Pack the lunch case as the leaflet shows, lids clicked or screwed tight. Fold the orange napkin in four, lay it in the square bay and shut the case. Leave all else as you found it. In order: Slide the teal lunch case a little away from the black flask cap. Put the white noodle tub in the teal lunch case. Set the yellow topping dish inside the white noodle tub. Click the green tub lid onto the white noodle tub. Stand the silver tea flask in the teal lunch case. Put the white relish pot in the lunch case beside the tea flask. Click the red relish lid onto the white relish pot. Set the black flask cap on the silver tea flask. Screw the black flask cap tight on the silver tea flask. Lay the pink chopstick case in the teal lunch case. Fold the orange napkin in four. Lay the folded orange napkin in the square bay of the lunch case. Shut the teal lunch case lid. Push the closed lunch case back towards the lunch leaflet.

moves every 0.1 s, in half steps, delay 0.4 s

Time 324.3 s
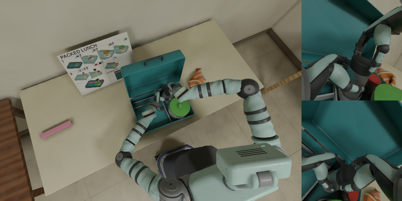C571 R538732345500600500480500598052t514507605i519572606m503573605e611657316 L537744345585538536536510407053t513496605i518430605m504431605e473726242

R504498500502540499500
R504498500502540499500
R504498498502530499500i499479497m501487498
R504498498502514499500
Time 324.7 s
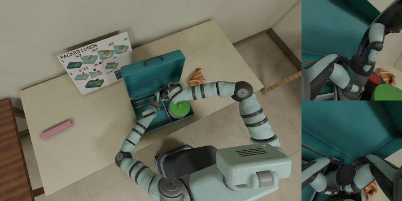C571 R538732345500600500508500600052t514507605i518572606m503572605e605657313 L537744345585538536536510407053t513496605i518430605m504432605e473726242

hold
hold
Rt501519498i499490499m500493499
R504496500t501500500i499500500m499500500
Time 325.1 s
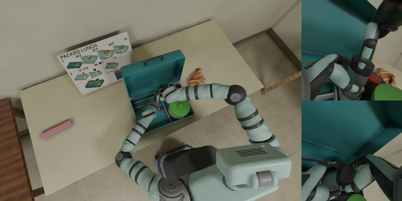C571 R538732345500600500535500594052t513507604i518571606m504572605e598658309 L537744345585538536535510407053t513496605i519430605m504432605e473726242

Rt500499500i500501500m500501500
R504496498500494500500t500499500i500502500m500502500
R503496497500464500500t500499500i500502500m500503500
R501498497501432502500t500499500i500503500m500503500e554494530
R503498497499416503500t500492500i500508500m500508500
